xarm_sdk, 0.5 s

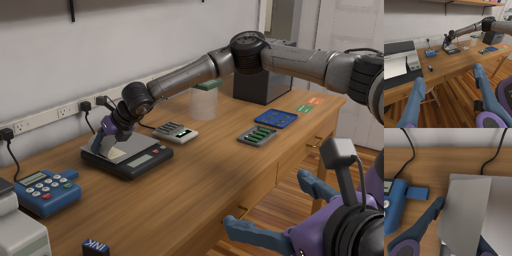R 665 -547 828, 53 -31 -79, -74 -62 -26, 16. L 405 121 1064, 29 -91 -29, -89 -36 26, 100. Camera 563 507 1341, -14 -91 -40, -99 15 1
right.set_servo_cartesian([664.9, -546.6, 827.6, -161.9, -34.0, -60.4])
right.set_gripper_position(137)
left.set_servo_cartesian([405.2, 121.0, 1063.6, 137.6, -67.2, -27.7])
left.set_gripper_position(850)

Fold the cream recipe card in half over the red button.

right.set_servo_cartesian([655.8, -554.6, 824.5, -139.5, -27.9, -71.7])
right.set_gripper_position(73)
left.set_servo_cartesian([405.9, 120.6, 1063.5, 137.7, -67.1, -27.8])
